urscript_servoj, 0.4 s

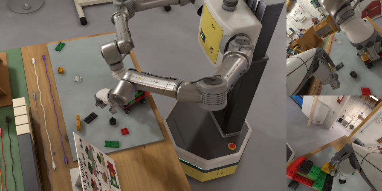R joints 79 25 -63 92 102 -64 -31, 564 143 115, -4 2 -100, -32 95 4, 10, tips 16 36 134, 26 61 137, 8 63 135, -11 46 60. L joints 97 69 -98 100 119 -39 -22, 684 228 161, 0 0 -100, -50 87 0, 12, tips 16 -31 122, 18 -71 124, 6 -47 80, -11 -44 71. Torso joints 601. Base. Camera 900 1288 1518, -22 -61 -76, -96 29 4
servoj([1.3804, 0.4303, -1.1049, 1.6078, 1.7850, -1.1256, -0.5358]) # right
rq_move(230) # right
set_thumb([0.016, 0.036, 0.134]) # right
set_index([0.026, 0.061, 0.137]) # right
set_middle([0.008, 0.063, 0.135]) # right
set_ring([-0.011, 0.046, 0.060]) # right
servoj([1.7004, 1.2005, -1.7139, 1.7457, 2.0843, -0.6754, -0.3840]) # left
rq_move(225) # left
set_thumb([0.016, -0.031, 0.122]) # left
set_index([0.018, -0.071, 0.124]) # left
set_middle([0.006, -0.047, 0.080]) # left
set_ring([-0.011, -0.044, 0.071]) # left
set_torso([0.601])
set_base([0.000, 0.000, 0.0000])

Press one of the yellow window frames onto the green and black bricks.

servoj([1.3772, 0.4280, -1.1069, 1.6051, 1.7822, -1.1243, -0.5391]) # right
rq_move(255) # right
set_thumb([0.018, 0.058, 0.127]) # right
set_index([0.023, 0.047, 0.132]) # right
set_middle([0.007, 0.055, 0.131]) # right
set_index([0.017, -0.071, 0.124]) # left
set_base([0.000, 0.000, 0.0003])
